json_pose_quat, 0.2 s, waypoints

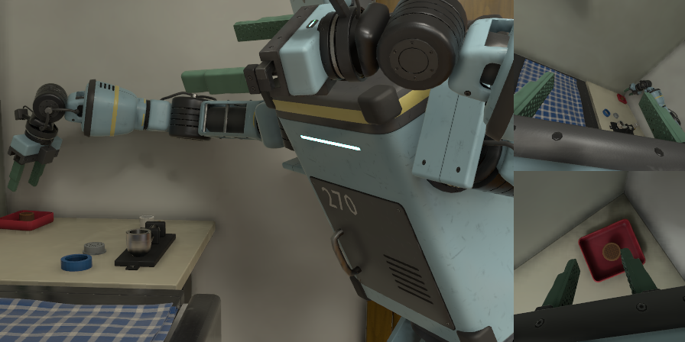R 524 -742 956, 26 -37 -89, -79 -61 2, 54. L 446 242 1247, 59 -80 -7, -71 -56 42, 110. Base. Camera 736 925 1248, -43 -89 -16, -90 43 0
{"right": {"position": [0.524, -0.742, 0.956], "rotation": [0.111, 0.873, -0.427, 0.206], "gripper": 0.054}, "left": {"position": [0.446, 0.242, 1.247], "rotation": [0.434, 0.708, -0.180, 0.527], "gripper": 0.110}, "base": [0.000, 0.000, 0.000]}

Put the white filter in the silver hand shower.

{"right": {"position": [0.552, -0.662, 0.966], "rotation": [0.104, 0.887, -0.398, 0.209]}, "left": {"position": [0.446, 0.241, 1.247], "rotation": [0.433, 0.709, -0.180, 0.527]}, "base": [0.000, 0.000, 0.001]}
